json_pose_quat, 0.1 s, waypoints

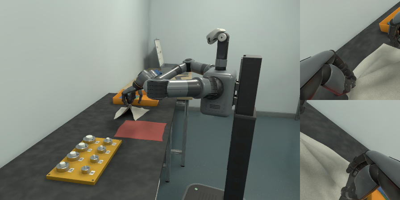R 626 -44 59, 3 8 -100, 96 26 5, 36, tips 17 21 124, 26 73 125, 6 73 125, -15 73 121. L 584 134 97, 6 -7 -100, -99 -13 -5, 0, tips 17 -40 122, 24 -48 124, 6 -48 125, -13 -48 121. Base. Camera -72 1352 523, 37 -89 -28, -92 -39 2
{"right": {"position": [0.626, -0.044, 0.059], "rotation": [0.012, -0.607, -0.793, -0.038], "gripper": 0.036, "thumb": [0.017, 0.021, 0.124], "index": [0.026, 0.073, 0.125], "middle": [0.006, 0.073, 0.125], "ring": [-0.015, 0.073, 0.121]}, "left": {"position": [0.584, 0.134, 0.097], "rotation": [0.007, 0.752, -0.658, 0.044], "gripper": 0.000, "thumb": [0.017, -0.040, 0.122], "index": [0.024, -0.048, 0.124], "middle": [0.006, -0.048, 0.125], "ring": [-0.013, -0.048, 0.121]}, "base": [0.000, 0.000, 0.000]}

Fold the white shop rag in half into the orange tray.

{"right": {"gripper": 0.050, "thumb": [0.017, 0.013, 0.124], "index": [0.027, 0.080, 0.125], "middle": [0.006, 0.080, 0.125], "ring": [-0.016, 0.080, 0.121]}, "left": {"position": [0.584, 0.134, 0.101], "thumb": [0.020, -0.060, 0.113], "index": [0.023, -0.034, 0.118], "middle": [0.006, -0.040, 0.120]}, "base": [-0.001, 0.000, 0.000]}
